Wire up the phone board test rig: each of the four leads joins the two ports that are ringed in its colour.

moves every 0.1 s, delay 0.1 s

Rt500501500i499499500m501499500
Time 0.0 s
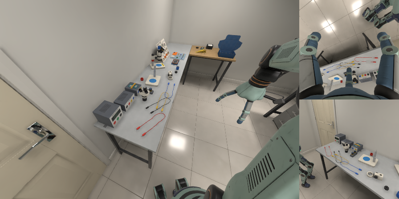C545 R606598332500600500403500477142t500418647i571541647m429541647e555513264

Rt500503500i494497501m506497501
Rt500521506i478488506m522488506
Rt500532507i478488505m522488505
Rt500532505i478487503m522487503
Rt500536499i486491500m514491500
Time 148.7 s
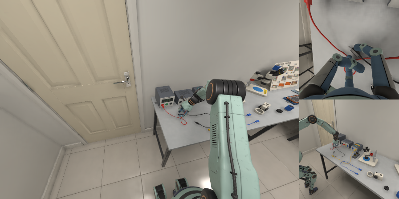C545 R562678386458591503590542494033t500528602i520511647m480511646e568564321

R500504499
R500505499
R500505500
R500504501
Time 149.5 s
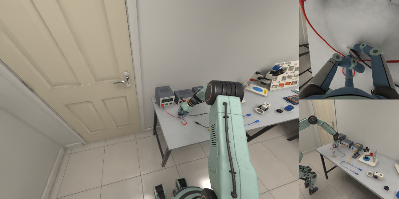C545 R562682386458591503590542494033t500528602i519511646m480511646e568566322

Ri501502501m500502502
hold
Rm500501501
hold
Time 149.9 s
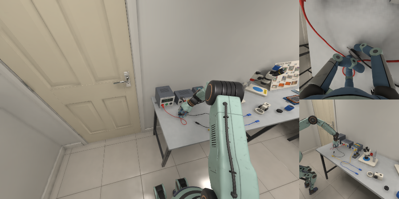C545 R562682386458591503590542494033t500528602i520512647m481511647e568566322

Ri500499500m499501500
Ri496498501m504498501
hold
hold
Ri500500501m500500501
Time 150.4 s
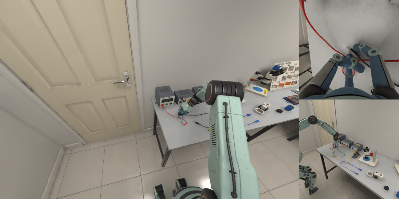C545 R562682386458591503590542494029t500528603i517510648m483509648e568566322

Ri502501501
Ri504501501m498501501
Rm497501502
Ri505501501
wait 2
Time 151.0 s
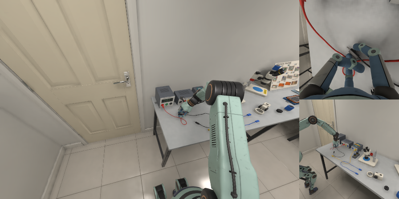C545 R562681386458591503590542494029t500528602i519509648m484509648e568566322

Ri501501500
hold
Ri500501500
Ri500500501
R499499500i499499501
R497498500500501501500
R492499501500504501500m499500501
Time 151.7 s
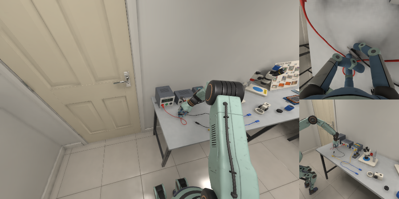C545 R562681386458591503590542494031t500528602i520509649m482509649e568566322

R487500502500507500500i499499500
R485500502500507500500m501499500
R491500501500504500500m502499500
hold
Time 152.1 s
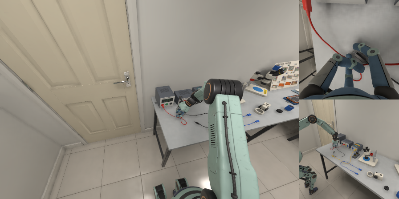C545 R557681386458590507589543486030t500528602i519508649m482509650e566564321

hold
R500500500i503504499m497503499
hold
hold
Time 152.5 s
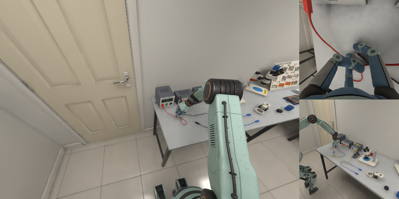C545 R557681386458590507589543485030t500528603i520510649m483510649e566563321

Ri500501498m496502499
hold
Rm499501499
Ri499500500m501500498
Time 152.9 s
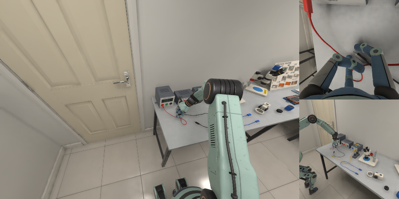C545 R557681386458590507589543485034t500528602i520512646m479512648e565563321

hold
hold
R501496500
R502491499
R507488498
